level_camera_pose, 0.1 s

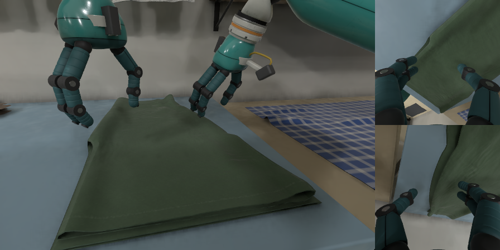R 59 111 393, -28 92 29, -72 0 -70, 80, tips 0 -49 145, 12 48 146, -12 48 147. L -125 82 273, 1 100 0, 51 0 86, 80, tips 0 49 145, 12 -48 147, -12 -48 147. Base. Head -8 23. Camera 945, 0 39 92, 100 0 0
R515528348472592529428500430080t500500500i500500500m500500500 L469520318501600500551500586080t500500500i500500500m500500500 B500500500 E500500

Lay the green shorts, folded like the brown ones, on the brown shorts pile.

R514528348472592526432501426080i500499500 L468520319501600500547500588080
